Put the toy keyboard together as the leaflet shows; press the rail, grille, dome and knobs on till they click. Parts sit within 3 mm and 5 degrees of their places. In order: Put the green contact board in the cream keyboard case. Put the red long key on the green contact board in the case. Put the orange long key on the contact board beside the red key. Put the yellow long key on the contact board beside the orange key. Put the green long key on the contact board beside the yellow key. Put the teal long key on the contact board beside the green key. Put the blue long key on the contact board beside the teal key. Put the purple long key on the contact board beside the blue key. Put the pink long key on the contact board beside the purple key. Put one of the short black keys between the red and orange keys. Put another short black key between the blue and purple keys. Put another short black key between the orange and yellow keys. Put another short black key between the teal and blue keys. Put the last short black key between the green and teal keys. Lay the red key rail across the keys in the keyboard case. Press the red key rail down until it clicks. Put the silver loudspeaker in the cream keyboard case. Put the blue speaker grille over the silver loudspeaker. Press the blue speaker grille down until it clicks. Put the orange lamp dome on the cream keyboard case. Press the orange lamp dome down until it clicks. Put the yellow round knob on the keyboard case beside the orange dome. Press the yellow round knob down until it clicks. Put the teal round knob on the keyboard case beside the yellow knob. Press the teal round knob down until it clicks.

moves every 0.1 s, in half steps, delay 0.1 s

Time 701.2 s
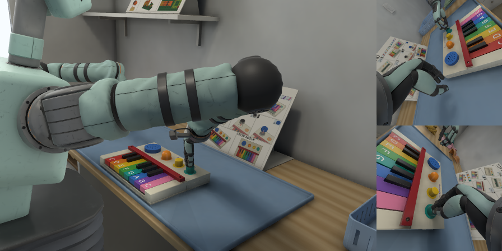C518 R507600464500600499482501598000t511534604i518538604m503541604e531524379 L457591523500600500406500534015t512474604i518447605m503447605e364553544

R501486502t501492500i500513501m500510501
R497486499i500511501
Ri499505500
Ri499501500
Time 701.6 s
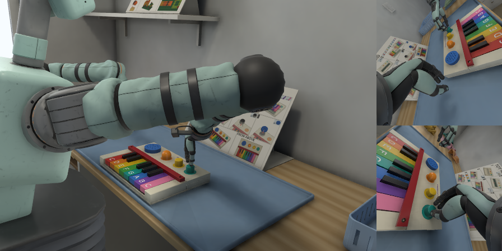C518 R507599465500600499482500598013t512526604i518552605m503552605e530523378 L457591524500600500406500534015t512474604i518447605m503447605e364553544

hold
R499494498
R499478498
R499456496
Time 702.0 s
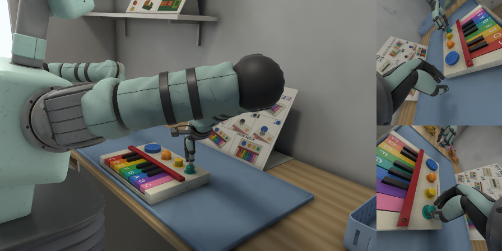C518 R507598465500600500482500598014t513526604i517552605m503552605e530523378 L457591524500600500406500534015t512474604i518447605m503447605e364553544

R506436487
R519428475t500497500i500504500m500504500
R538452451t500491500i500510500m500510500e486484439
R557484432t500486500i500515500m500515500e486502427
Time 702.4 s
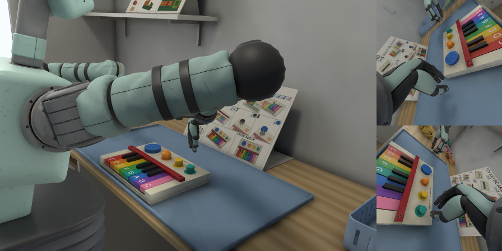C518 R510585461500600500482500598017t513524604i517554605m503554605e528517372 L457591524500600500406500534015t512474604i518447605m503447605e364553544

R565500423t500482500i500517500m500517500
R562502426t500484500i500515500m500515500
R546500444
R529500463
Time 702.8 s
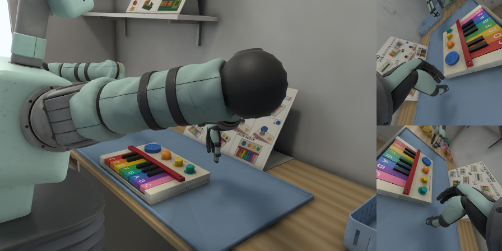C518 R522585447499600500482499598050t513508604i517571605m503571605e524519354 L457591524500600500406500534015t512474604i518447605m503447605e364553544

R513498481
R502498493
hold
hold
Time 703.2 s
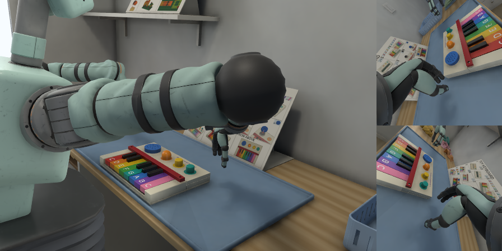C518 R526585442499600500482500598060t513503604i517575605m503575605e522520350 L457591524500600500406500534015t512474604i518447605m503447605e364553544

hold
hold
hold
hold
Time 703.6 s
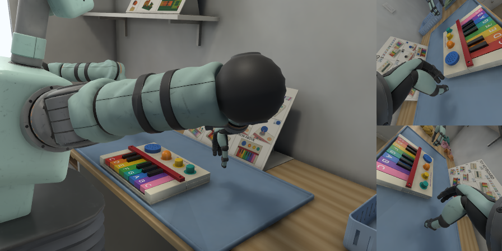C518 R526585442500600500482500598060t513503604i517575605m503575605e522520350 L457591524500600500406500534015t512474604i518447605m503447605e364553544

hold
hold
hold
hold
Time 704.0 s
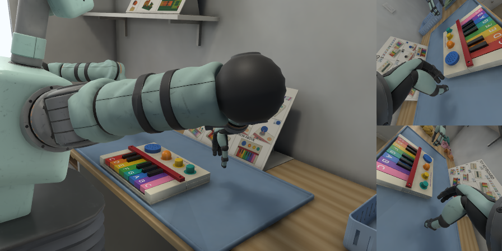C518 R526585442500600500482500598060t513503604i517575605m503575605e522520350 L457591524500600500406500534015t512474604i518447605m503447605e364553544

done
